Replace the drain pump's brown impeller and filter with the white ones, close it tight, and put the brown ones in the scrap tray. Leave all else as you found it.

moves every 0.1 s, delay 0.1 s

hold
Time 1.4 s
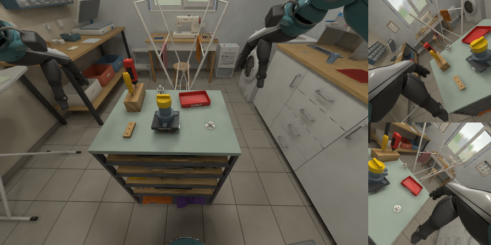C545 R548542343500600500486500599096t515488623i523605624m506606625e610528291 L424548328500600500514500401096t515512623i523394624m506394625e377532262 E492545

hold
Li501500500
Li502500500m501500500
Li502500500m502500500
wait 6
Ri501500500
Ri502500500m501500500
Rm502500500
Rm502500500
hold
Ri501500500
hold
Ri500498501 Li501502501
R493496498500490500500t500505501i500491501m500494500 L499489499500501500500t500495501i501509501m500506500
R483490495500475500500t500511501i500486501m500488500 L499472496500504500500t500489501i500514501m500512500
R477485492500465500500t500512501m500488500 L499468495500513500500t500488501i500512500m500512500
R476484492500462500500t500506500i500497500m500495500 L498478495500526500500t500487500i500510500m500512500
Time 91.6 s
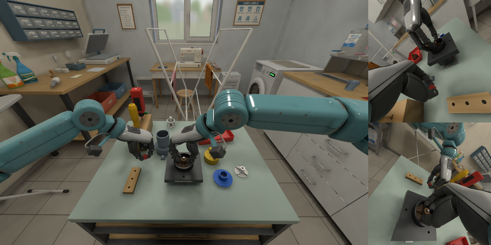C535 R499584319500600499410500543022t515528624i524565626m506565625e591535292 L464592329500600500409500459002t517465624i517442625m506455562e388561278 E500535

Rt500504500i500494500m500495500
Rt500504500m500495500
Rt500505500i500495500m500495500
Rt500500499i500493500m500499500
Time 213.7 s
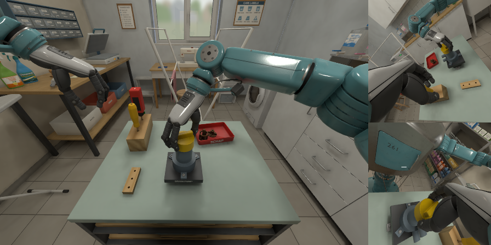C535 R499564319500600501417501444051t515513624i524580626m506580625e572522296 L437539330500600500409500458025t515473625i524433625m506434625e380517265 E500535

R499499500500554500500e535469477
R500499500500553501500
R500499500500550501500e507453472
R499499500500547501500
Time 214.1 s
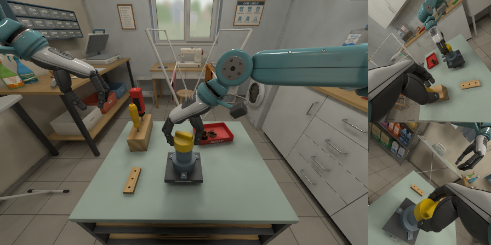C535 R499564320500600500402500519051t515513624i524580626m506580625e586512287 L437540330500600500409500458025t515473625i524433625m506434625e380517265 E500535

R499499500500546500500e471439463
R499499499500545500500
R500499500500545500500
R501499500500546500500e444464465
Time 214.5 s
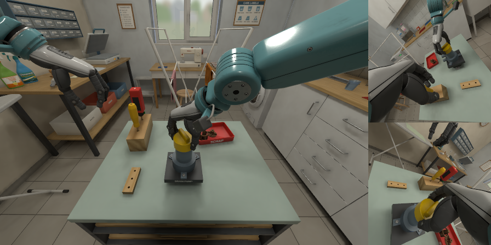C535 R499564319500600499435500576051t514513624i524580626m506580625e576487272 L437539330500600500409500458025t515473625i524433625m506434625e380517265 E500535

R501499500500548499500e457484483
R501499501501550499500e469500502
R501499501501553499500e474511516
R501499500500554499500e475520525
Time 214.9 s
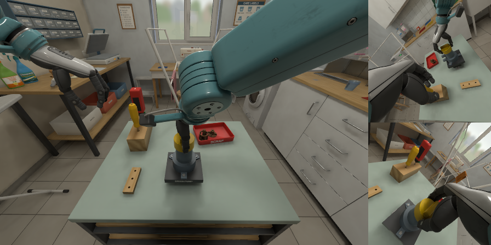C535 R499564319500600500500500600051t515513624i524580626m506580625e558479265 L437540330500600500409500458025t515473625i524433625m506434625e380517265 E500535

R501499500500554500500e476527530
R501499500500553500500e477534533
R501499500500553500500e478540534
R501499499500553499500e479544532
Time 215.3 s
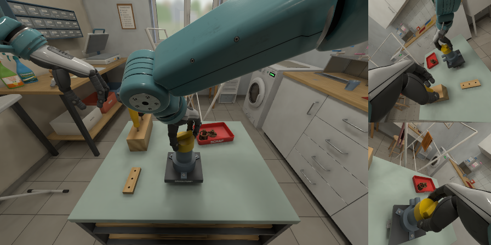C535 R499564319499600500571501570051t516513624i524580626m506580625e548490277 L437539330500600500409500458025t515473625i524433625m506434625e380517265 E500535

R501499499500550499500t502531493i498484497m500485496e482543526
R501499499500531499500t500511499i499495499m500495499e490530516
R502499499500511499500t500499500i500501500m500501500
R501499499500502500500t500499500i500501500
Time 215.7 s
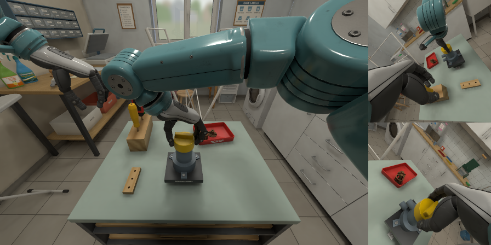C535 R499564319500600500598500520053t515512624i524580625m506580625e541506287 L437540330500600500409500458025t515473625i524433625m506434625e380517265 E500535

R501499499t500499500i500502500m500502500
Rt500499500i500502500m500502500
Rt500495499i500506500m500506500
Rt499491499i500509500m500509500
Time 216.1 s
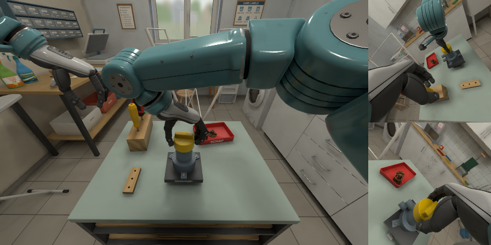C535 R499564319500600500598500519058t516509625i524583626m506583625e541507288 L437539330500600500409500458025t515473625i524433625m506434625e380517265 E500535

Rt499494500i500506500m500506500
Rt499498500i500502500m500502500
R500500500500496500500t500502501
R500500500500478500500t500502500e515500504
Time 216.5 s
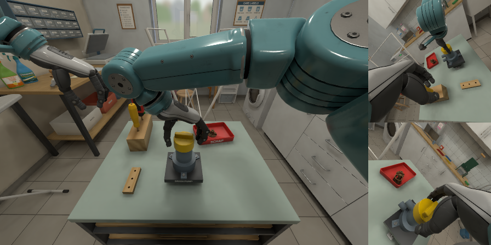C535 R500564319500600500598500520072t515503624i524590626m506589625e541507288 L437539330500600500409500458025t515473625i524433625m506434625e380517265 E500535

R500500501500458500500e529502508
R500500501500449500500t500501500e536492502
R500500500500447500500e539485496
R499500499500447500500
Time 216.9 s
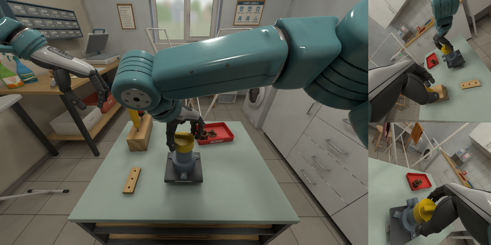C535 R499564319500600500569500572070t515504624i524589626m506589625e551506289 L437540330500600500409500458025t515473625i524433625m506434625e380517265 E500535

R499500500500447501500
R500500501500447501500
R500500500500447500500
R500500499500448500500
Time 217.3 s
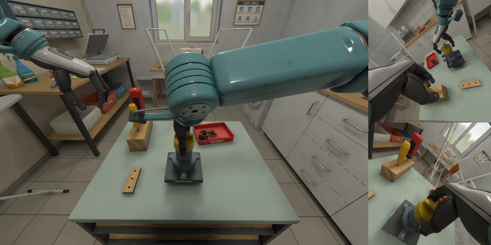C535 R499564319500600500497500600069t515505624i524589626m506589625e570506289 L437540330500600500409500458025t515473625i524433625m506434625e380517265 E500535

R500500500499448500500
R500500500499448500500
R500500501500449500500
R500500501500450500500
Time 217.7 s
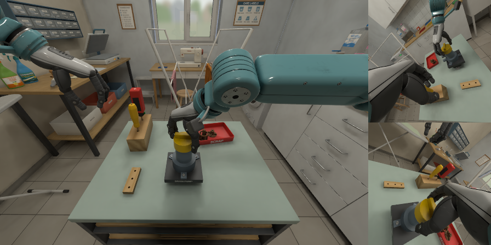C535 R499564319500600500428500570069t515505624i524589626m506589625e587517289 L437540330500600500409500458025t515473625i524433625m506434625e380517265 E500535

R500500500500451500500e501534509
R500500500500450500500
R500501500500448500500
R500500500500446500500
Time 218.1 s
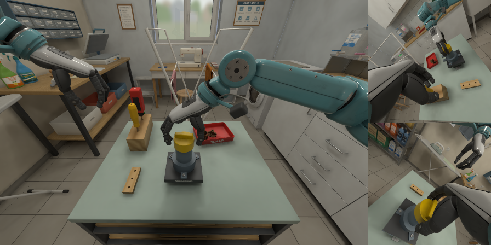C535 R499564319500600500400500504069t515505624i524589626m506589625e588530293 L437539330500600500409500458025t515473625i524433625m506434625e380517265 E500535

R500501499500446500500
R499501499501446500500e453500510
R500500499501447500500
R500499499501447500500e446486503
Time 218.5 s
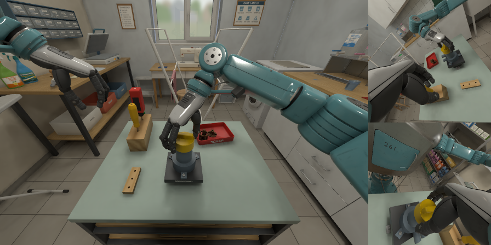C535 R499564319499600500427499432069t515505624i524589626m506589625e572536298 L437540330500600500409500458025t515473625i524433625m506434625e380517265 E500535

R500501500501447499500t500501500m500499500e445480497
R500500501501462499500t500505500i500496500m500495500
R500499500501483499500
Rt500505500i500496500m500495500
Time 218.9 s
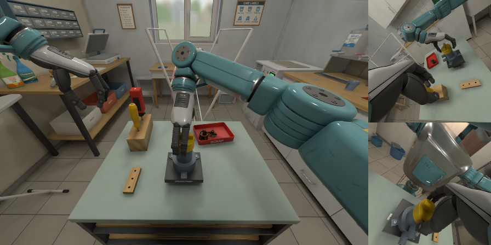C535 R499564319499600499481498402065t515507624i524587626m506586625e551531298 L437540330500600500409500458025t515473625i524433625m506434625e380517265 E500535

Rt500499500i500496500m500495500
Rt500499500i500496500m500495500
Ri500496500m500495500
Ri500495500m500495500
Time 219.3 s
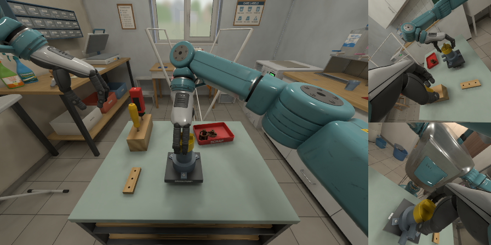C535 R499564319499600500482499402059t515507624i524582626m506580625e550530298 L437540330500600500409500458025t515473625i524433625m506434625e380517265 E500535

Ri500495500m500495500
Ri500495500m500500499
Ri500494500
Rt501511500i499495499m500494499
Rt502527497i498488498m500487497
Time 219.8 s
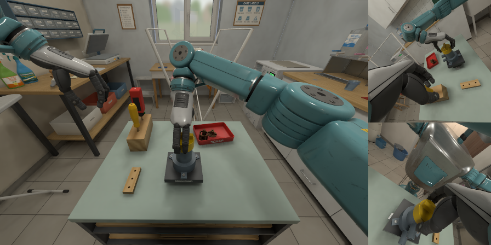C535 R499564319499600500482500402056t515507624i524577626m506579625e550530298 L437540330500600500409500458025t515473625i524433625m506434625e380517265 E500535

Rt503540492i498481496m500481495
Rt503540491i498480495m499481494
R500500500500515500500t503540490i498478495m499478493
R500500500500537499500t502540490e540500502
R501500501500550500500
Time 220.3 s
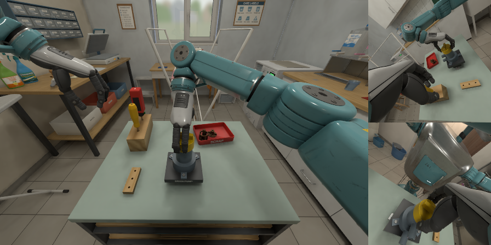C535 R499564319500600500474500404051t516510625i524577625m506577625e553531298 L437540330500600500409500458025t515473625i524433625m506434625e380517265 E500535

R501500501500553500500e558498495
R501500501500554500500
R501501501500554500500e550488486
R501501501500554501500
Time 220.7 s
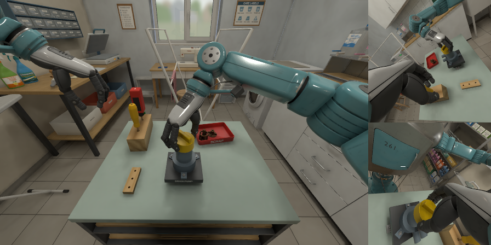C535 R499564319501600500415501448051t514510625i524576625m506577625e575529297 L437540330500600500409500458025t515473625i524433625m506434625e380517265 E500535

R502501501500554501500e534474481
R502500501500551501500e521462479
R502500500500547500500
R502501500500545500500e497457481
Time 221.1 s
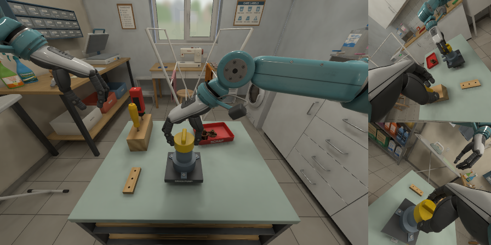C535 R499564319500600500402500522051t514511625i524577625m506577625e589518289 L437540330500600500409500458025t515473625i524433625m506434625e380517265 E500535

R502501500500545500500
R502501499499545500500
R502501499500548500500t505539490e468465488
R503501499500552499500
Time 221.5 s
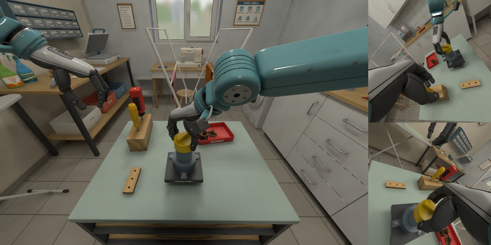C535 R499564319499600500436500577051t513511625i524577626m506578625e584502282 L437540330500600500409500458025t515473625i524433625m506434625e380517265 E500535

R502501498500554499500
R502501498500554499500e452490500
R502501498500554499500e452501505
R501501498500554499500
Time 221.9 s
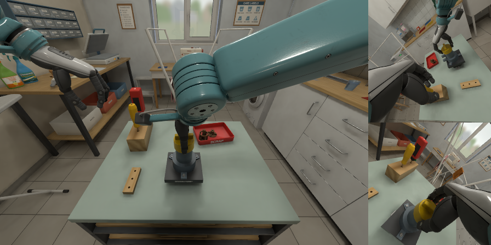C535 R499565320499600500508500600051t515511625i525577626m506578625e566492280 L437540330500600500409500458025t515473625i524433625m506434625e380517265 E500535

R501501497500554499500e456513508
R500501497500554499500e465529518
R500501498499554500500e472543525
R500501498499551500500t502532493i498482496m500482494e475540519
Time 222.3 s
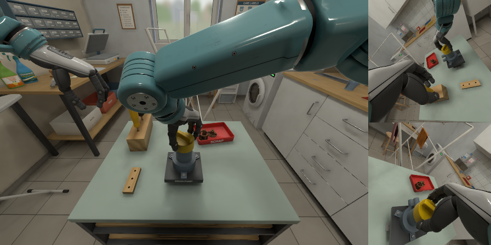C535 R500565320499600501577500564051t516511625i525577626m506577625e549499285 L437539330500600500409500458025t515473625i524433625m506434625e380517265 E500535

R500501498499534499500t501513499i499493499m500493499
R499500498t501500500i500501500m500501500
Rt500499500i500502500m500502500
R499501498500500500500t500499500i500502500m500502500
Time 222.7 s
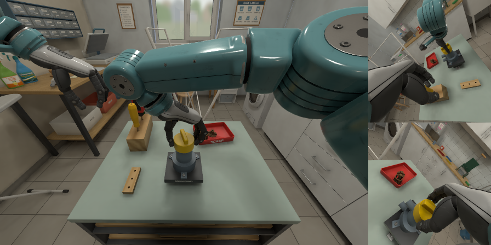C535 R500564319500600500598500520054t516509625i525578626m506578625e541509289 L437539330500600500409500458025t515473625i524433625m506434625e380517265 E500535

Rt500499500i500502500m500502500
Rt499497500i500505500m500504500
Rt499494500i499510500m500510500
Rt499496500i499508500m500508500
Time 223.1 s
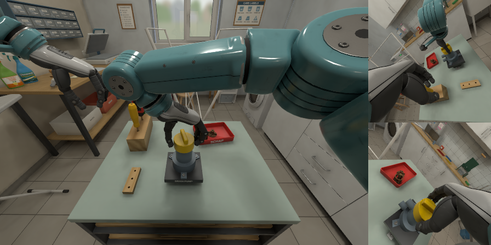C535 R500565319500600500598500520059t516507625i525582626m506582625e541509290 L437539330500600500409500458025t515473625i524433625m506434625e380517265 E500535

Rt499499500i499504500
Rm500501500
hold
hold
R500500501500478500500
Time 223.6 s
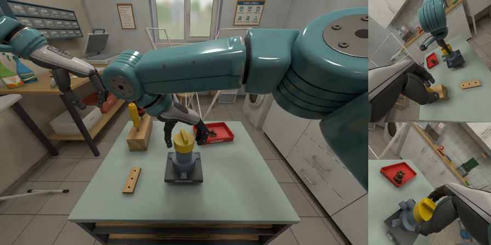C535 R499565319500600500598500520070t515504625i524589626m506589625e541509290 L437539330500600500409500458025t515473625i524433625m506434625e380517265 E500535

R500500501500457500500
R500499500500448500500e535485498
R500499500500447500500
R500500500500447500500e543493498
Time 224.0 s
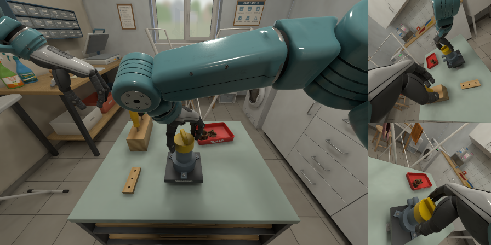C535 R499565319500600500569500572070t515504625i524589626m506589625e550506289 L437539330500600500409500458025t515473625i524433625m506434625e380517265 E500535

R500501500500447500500
R500500500500447500500
R500500500499447500500e551516500
R500500500499447500500
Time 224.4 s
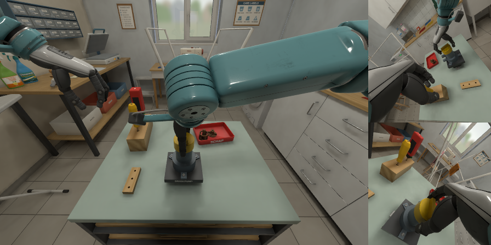C535 R499565319500600500497500600070t515504625i524589626m506589625e570506289 L437539330500600500409500458025t515473625i524433625m506434625e380517265 E500535

R500500500499448501500e540523498
R500501500500449501500
R500500500500451500500
R500500501500452500500
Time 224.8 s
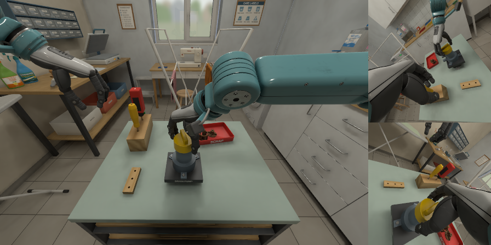C535 R499565319500600500429500570070t515504625i524589626m506589625e587515288 L437540330500600500409500458025t515473625i524433625m506434625e380517265 E500535

R499500501500452500500
R500501500500450500500
R500501500500448500500
R500500500500447500500
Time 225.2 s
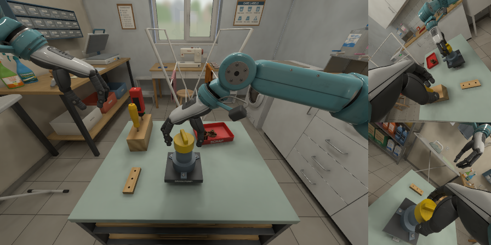C535 R499565319500600500400500506070t515504625i524589626m506589625e589528292 L437540330500600500409500458025t515473625i524433625m506434625e380517265 E500535

R500500499500446500500
R500500499500446500500
R500501500501446500500e447499509
R500501500501446499500
